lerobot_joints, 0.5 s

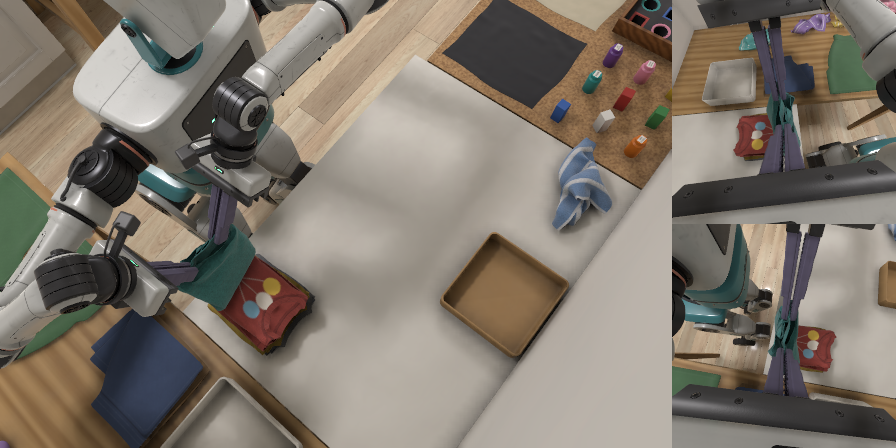R joints 102 85 -57 119 -47 110 -32, 277 -304 214, 3 37 -93, 100 -10 -1, 3. L joints 118 0 -82 95 -62 60 3, 284 -221 215, -6 -57 -82, -100 9 0, 4. Torso joints 219. Base. Camera 692 -330 1065, -26 25 -93, 85 52 -10
{"right_j1.pos": 102.2, "right_j2.pos": 84.8, "right_j3.pos": -56.7, "right_j4.pos": 119.3, "right_j5.pos": -47.4, "right_j6.pos": 110.4, "right_j7.pos": -32.4, "right_grip.pos": 3, "left_j1.pos": 118.4, "left_j2.pos": 0.4, "left_j3.pos": -82.1, "left_j4.pos": 94.9, "left_j5.pos": -62.3, "left_j6.pos": 59.9, "left_j7.pos": 2.8, "left_grip.pos": 3, "t1.pos": 218.6, "forward.pos": 0.0, "left.pos": 0.0, "turn_left.pos": 0.0}

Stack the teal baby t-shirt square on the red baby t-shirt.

{"right_j1.pos": 98.9, "right_j2.pos": 82.8, "right_j3.pos": -58.1, "right_j4.pos": 116.1, "right_j5.pos": -54.0, "right_j6.pos": 107.0, "right_j7.pos": -37.7, "right_grip.pos": 0, "left_j1.pos": 116.0, "left_j2.pos": 0.3, "left_j3.pos": -84.3, "left_j4.pos": 91.4, "left_j5.pos": -65.1, "left_j6.pos": 59.5, "left_j7.pos": -2.0, "left_grip.pos": 2, "t1.pos": 218.6, "forward.pos": -0.1, "left.pos": 0.0, "turn_left.pos": 0.0}
